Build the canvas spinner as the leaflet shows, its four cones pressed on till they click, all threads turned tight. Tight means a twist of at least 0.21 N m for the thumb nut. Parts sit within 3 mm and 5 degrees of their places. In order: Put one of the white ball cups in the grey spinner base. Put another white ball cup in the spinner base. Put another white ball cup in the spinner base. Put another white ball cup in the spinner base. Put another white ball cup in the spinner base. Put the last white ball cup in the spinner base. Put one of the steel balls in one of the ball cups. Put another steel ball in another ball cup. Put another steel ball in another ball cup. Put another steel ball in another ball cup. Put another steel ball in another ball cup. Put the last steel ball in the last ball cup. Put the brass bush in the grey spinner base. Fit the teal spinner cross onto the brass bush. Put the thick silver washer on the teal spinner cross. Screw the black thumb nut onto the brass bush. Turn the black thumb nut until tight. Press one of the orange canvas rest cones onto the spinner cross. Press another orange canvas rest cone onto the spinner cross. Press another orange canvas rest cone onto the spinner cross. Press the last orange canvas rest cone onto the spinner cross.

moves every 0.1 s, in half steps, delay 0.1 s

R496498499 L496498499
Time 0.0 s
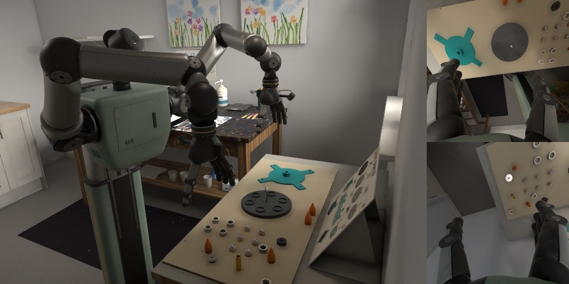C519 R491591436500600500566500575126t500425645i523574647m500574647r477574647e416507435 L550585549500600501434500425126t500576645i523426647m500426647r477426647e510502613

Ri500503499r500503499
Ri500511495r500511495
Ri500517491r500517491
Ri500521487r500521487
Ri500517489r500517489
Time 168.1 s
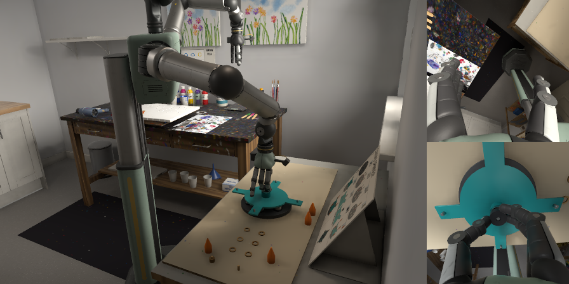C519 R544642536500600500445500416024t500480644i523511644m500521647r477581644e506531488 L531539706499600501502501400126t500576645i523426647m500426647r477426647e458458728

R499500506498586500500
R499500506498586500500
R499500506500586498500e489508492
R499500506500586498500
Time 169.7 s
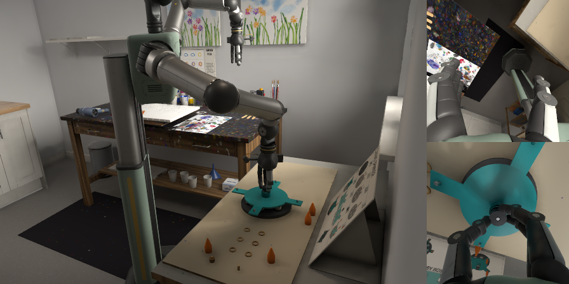C519 R546643534499600500506500600024t500479644i523511644m500521646r477578645e503541487 L531539706500600501502501400126t500576645i523426647m500426647r477426647e458458728

R499500504500586498500
R499500504498588500500
R499500504498582500500
R499500504500562498500i500490496
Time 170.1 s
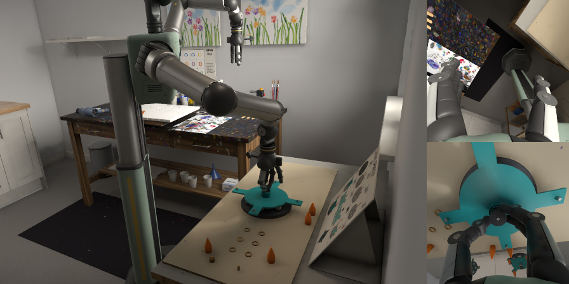C519 R546643534499600500566501575024t500479644i523511644m500521646r477578645e501543486 L531539706500600501502501400126t500576645i523426647m500426647r477426647e458458728

R499500506500538498500
R501500506500518500500
hold
hold
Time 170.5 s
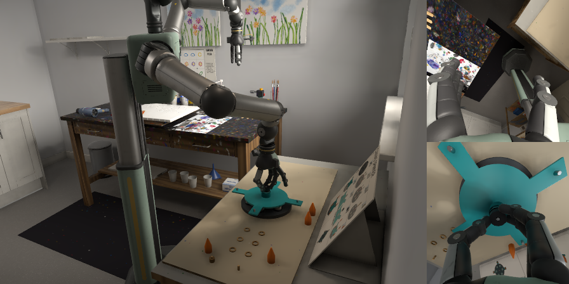C519 R545643534500600500586500551023t500479644i523511644m500521646r477578645e500544486 L531539706500600501502501400126t500576645i523426647m500426647r477426647e458458728

Rt500522491i500495498m500479492
Rt500513497i500502501m500484496r500504498
Rt500492505i500538508m500509504r500512494
Rt500463506i500564502m500537504r500514492
Rt500452502i500577488m500542502r500517489
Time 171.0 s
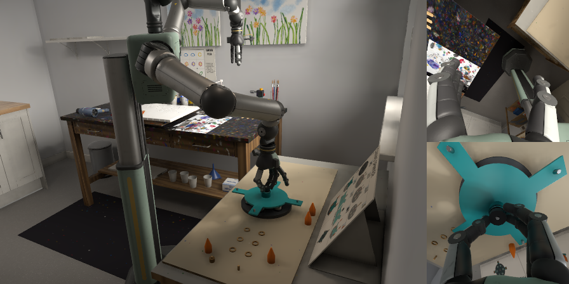C519 R546642533500600500586500550030t500476647i523529651m500524649r477585642e500544486 L531539706500600501502501400126t500576645i523426647m500426647r477426647e458458728

Rt500454497i500553483m500544496r500513491
Rt500471494i500528486r500510492
Rt500485495i500513491r500506495
Rt500493497i500511492
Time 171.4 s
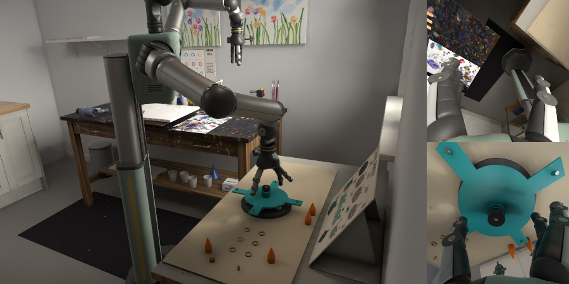C519 R546643534500600500587500550124t500429647i523594636m500571648r477600631e500544486 L531539706499600501502501400126t500576645i523426647m500426647r477426647e458458728

R498496502r500504496
R502478500500498500500r500503497
R509462497500494500500t500500499m500498500r500502498e500468488
R522468492500482500500t500504500m500495500e509458493
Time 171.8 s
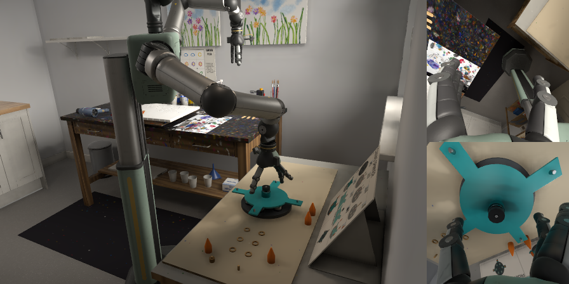C519 R546639534500600500586500551126t500425645i523602630m500574647r477601631e500543486 L531539706500600501502501400126t500576645i523426647m500426647r477426647e458458728

R537482484500468500500t500508500m500492500e512466500
R548490478500464498500t500510500m500490500e508480501
R553496475500464498500t500510500m500490500e509490506
R555502473500462500500t500509499m500489499e514492513
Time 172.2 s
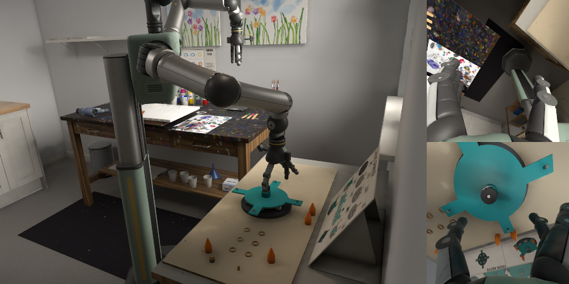C519 R555635529500600501572499570112t500434646i523602629m500564647r477601631e504536487 L531539706500600501502501400126t500576645i523426647m500426647r477426647e458458728

R558506471500462500500t500507499m500489499
R558508471500464498500t500506500m500489500
R557510473500464498500t500506500m500489500
R555514473500464498500t500507500m500489501
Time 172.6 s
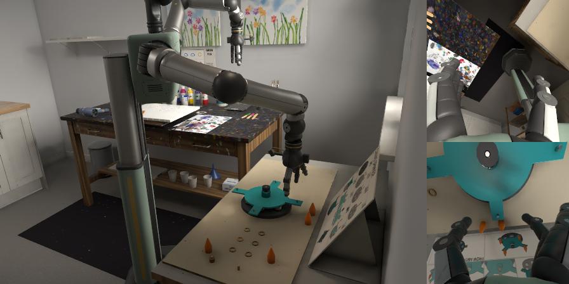C519 R569637522500600501549499587091t500442645i523602629m500550646r477600631e509535491 L531539706500600501502501400126t500576645i523426647m500426647r477426647e458458728

R553518473500464498500t500508500m500488500
R551522474500464498500t500509500m500488500
R547528478500464498500t500509500m500488500
R533530485500472498500t500509500m500488500
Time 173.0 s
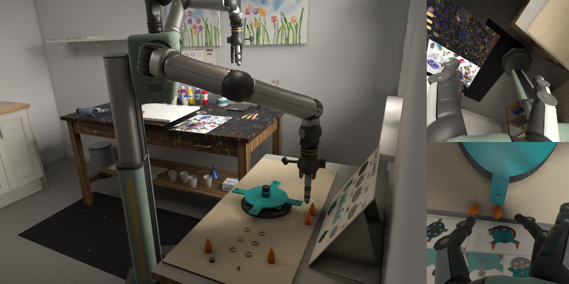C519 R581642516500600502523498597069t500450645i523602629m500537647r477600631e515536500 L531539706500600501502501400126t500576645i523426647m500426647r477426647e458458728

R517528493500482498500t500509500m500494500
R504518499498490498500t500509500m500495500
R498506502t500509500m500496500
Rt500510500
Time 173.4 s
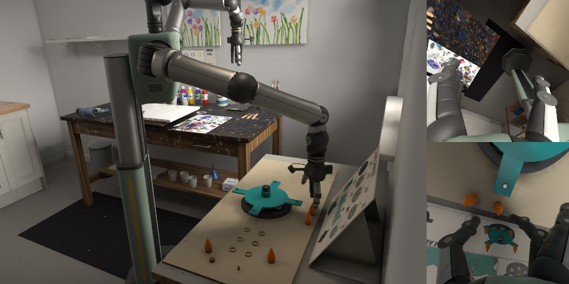C519 R585647514501600503511497599051t500460645i523602629m500528647r477600631e519539507 L531539706500600501502501400126t500576645i523426647m500426647r477426647e458458728

Rt500511500
Rt500503499m500494499r500502498
Rt500511497i500496503m500482494r500499500
R493500503t500503500i500501500m500501500r500502498
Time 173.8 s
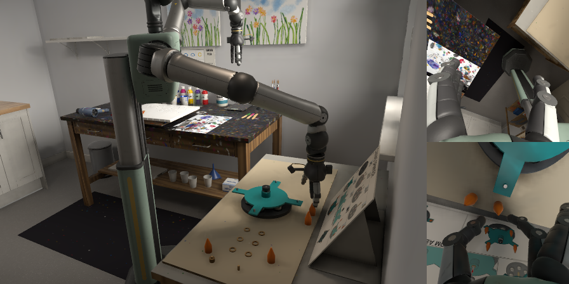C519 R585647514501600502511498599037t500468645i523602629m500523646r477600631e519539507 L531539706500600501502501400126t500576645i523426647m500426647r477426647e458458728

R493500505t500503500i500501499m500501501
Rt500501501m500510503r500504496
Rr500504496
hold
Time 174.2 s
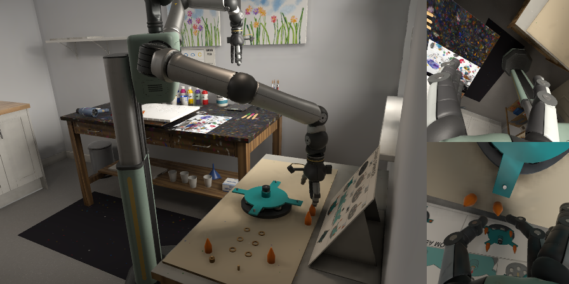C519 R585647515501600502511498599032t500472645i523602629m500523646r477599633e519539507 L531539706500600501502501400126t500576645i523426647m500426647r477426647e458458728

hold
R493524505r500504496
R493548507
R495548507
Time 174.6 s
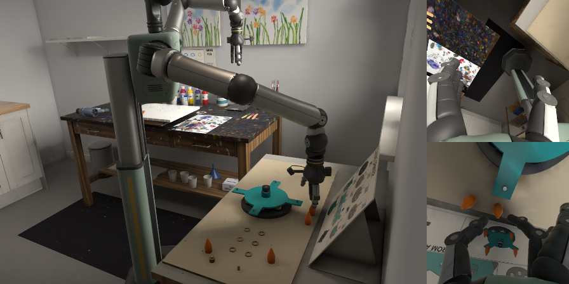C519 R584651515501600502511498599034t500473645i523602629m500525647r477598633e519540508 L531539706500600501502501400126t500576645i523426647m500426647r477426647e458458728

R495538503500500500500t500502500m500498500
R495522503t500505500m500495500
R493508503t500505500m500495500
Rt500505500m500495500
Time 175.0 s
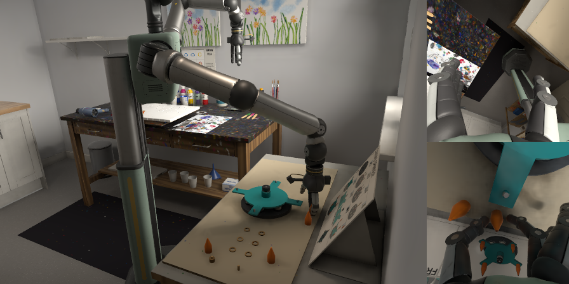C519 R585658515501600503511497599029t500476645i523602629m500522647r477598633e520546514 L531539706500600501502501400126t500576645i523426647m500426647r477426647e458458728

Rt500505500m500495500
Rt500505500m500495500
Rt500505498i500499501m500491497r500504496
Rt500514494i500495504m500478490r500502499
Rt500520491i500494505m500469484r500498502
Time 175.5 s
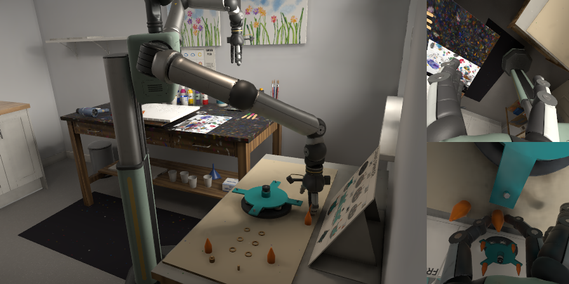C519 R584658515501600503511497599020t500480645i523602629m500518647r477598633e520546513 L531539706500600501502501400126t500576645i523426647m500426647r477426647e458458728

R495496503t500517493i500494505m500474487r500495504
R493476505t500517493i500494505r500493505
R490452510i500493505m500474488r500494505
R481430529i500493505r500496503
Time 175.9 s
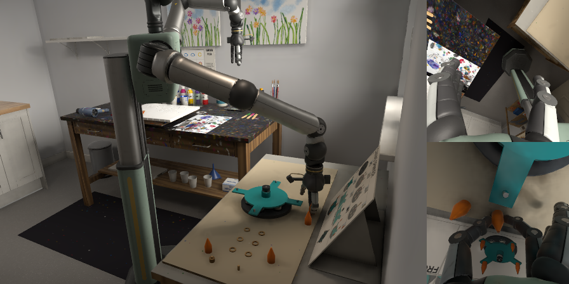C519 R584656516501600502511498599018t500481644i523596635m500516646r477594636e520545512 L531539706499600501502501400126t500576645i523426647m500426647r477426647e458458728

R469420549i500493504r500495503e486452451
R462426567i500493504r500496502
R455438582i500493504r500498501
R452454591i500493504r500496502
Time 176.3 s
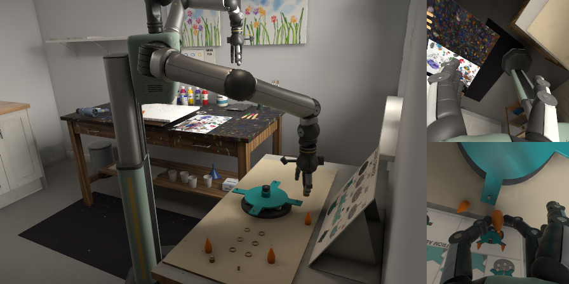C519 R579640525502600502511498599018t500481644i523587640m500516646r477587641e516535501 L531539706500600501502501400126t500576645i523426647m500426647r477426647e458458728

R449468595i500493503r500495503
R446482598
R449494595
R452508591e511510520
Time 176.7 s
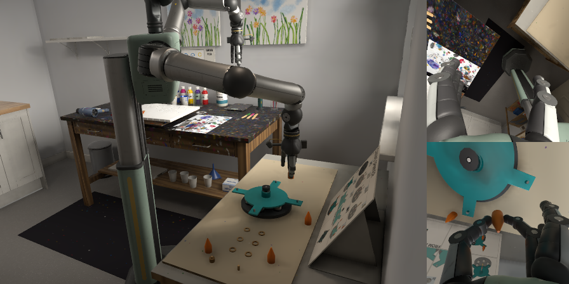C519 R569632545502600502511498599018t500481644i523579644m500516646r477583643e517533501 L531539706499600501502501400126t500576645i523426647m500426647r477426647e458458728

R458520578
R473528552
R483530528
R492520511
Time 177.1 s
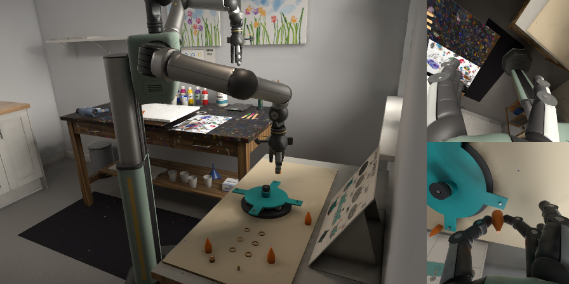C519 R560635561501600502511498599018t500481644i523578645m500516646r477582644e520537507 L531539706500600501502501400126t500576645i523426647m500426647r477426647e458458728

hold
hold
hold
hold
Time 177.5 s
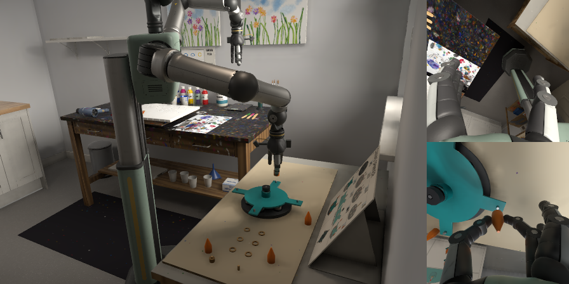C519 R560638562501600502511497599018t500481644i523578645m500516646r477582644e520538508 L531539706500600501502501400126t500576645i523426647m500426647r477426647e458458728

hold
hold
R500500502
hold
hold
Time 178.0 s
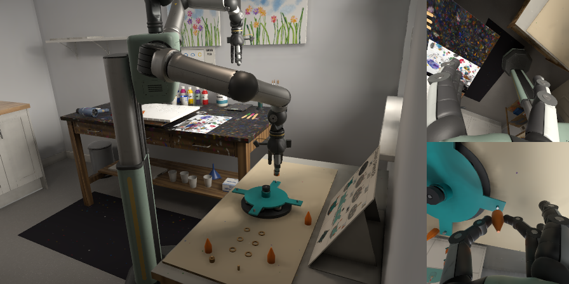C519 R560638562501600503511497599018t500481644i523578645m500516646r477582644e520538508 L531539706500600501502501400126t500576645i523426647m500426647r477426647e458458728

R498500502
hold
R495510503
R493528505
R493536505
R495530503
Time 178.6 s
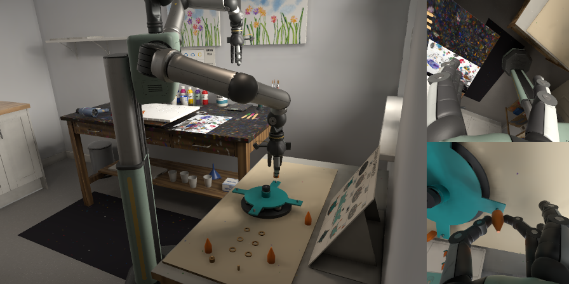C519 R559641562501600503511497599018t500481644i523578645m500516646r477582644e520540508 L531539706500600501502501400126t500576645i523426647m500426647r477426647e458458728

R498524502
R498526502
R498524502
R497522504
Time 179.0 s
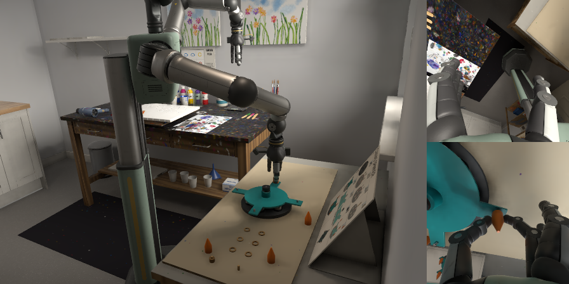C519 R559647562501600502511497599017t500481644i523578645m500516646r477582644e519543510 L531539706500600501502501400126t500576645i523426647m500426647r477426647e458458728

R497522504
Rt500518493i500499501m500473487
R498510502t500519492m500471486
R496494501t500520492m500469485
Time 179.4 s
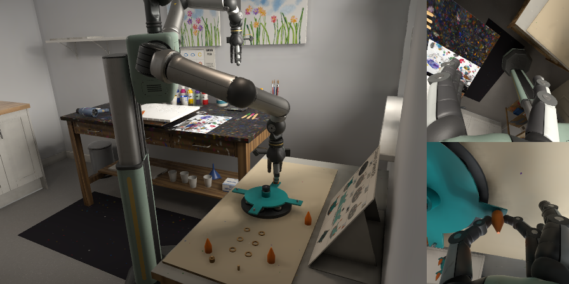C519 R559648562501600502511497599017t500481644i523578645m500516645r477582644e519544510 L531539706500600501502501400126t500576645i523426647m500426647r477426647e459458728

R495486503t500521491m500469484
hold
hold
Rt500520491m500471485
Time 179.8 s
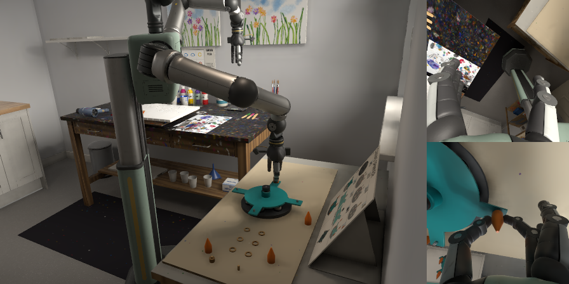C519 R559646563501600503511497599017t500481644i523577645m500516646r477582644e519543509 L532539706499600501502501400126t500576645i523426647m500426647r477426647e458458728

R498496502
hold
R500498502t500510496m500485494
R498502502t500501500m500499500
